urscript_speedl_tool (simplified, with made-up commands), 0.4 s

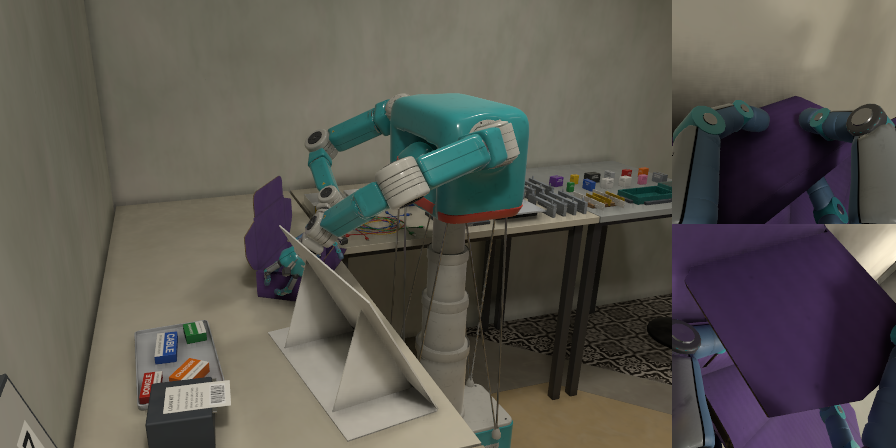R -84 676 1612, -30 55 -78, -18 -84 -51, 65, tips 0 -38 120, 94 0 110, 0 40 123, -90 0 114. L -168 678 1423, -61 77 18, -72 -44 -54, 21, tips 0 24 120, 23 0 120, 0 -11 119, -10 0 120. Base. Camera 1538, 0 34 94, 100 1 0

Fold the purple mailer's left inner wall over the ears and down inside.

right: speedl(in_tool([0.000, 0.000, 0.000, 0.00, 0.00, 0.00]), a=5)
right: rq_move(86)
right: set_thumb([0.000, 0.000, 0.000])
right: set_index([0.000, 0.000, 0.000])
right: set_middle([0.000, 0.000, 0.000])
right: set_ring([0.000, 0.000, 0.000])
left: speedl(in_tool([0.012, -0.013, 0.021, 0.00, 0.00, 0.00]), a=5)
left: rq_move(214)
left: set_thumb([0.000, 0.004, 0.001])
left: set_index([0.000, 0.000, 0.000])
left: set_middle([0.000, 0.000, 0.000])
left: set_ring([0.000, 0.000, 0.000])
set_base([0.000, 0.000, 0.000])
